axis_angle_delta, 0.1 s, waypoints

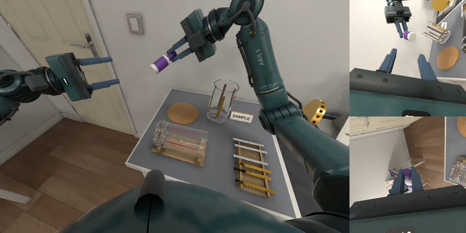R 525 -65 323, 40 72 -57, -26 -51 -82, 16. L 471 119 306, 28 -96 0, -18 -5 -98, 50. Base. Head -8 45. Camera 110 -11 464, 70 -10 -71, -14 -99 0

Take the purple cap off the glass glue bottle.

right position: -1.2 2.5 0.1; rotation: 0.41 0.70 -0.58 13.7; gripper: 0.0
left position: 0.1 0.1 0.0; rotation: 0.67 0.69 0.27 0.3
base: 0.0 0.0 0.0
head: 0.7 -0.8
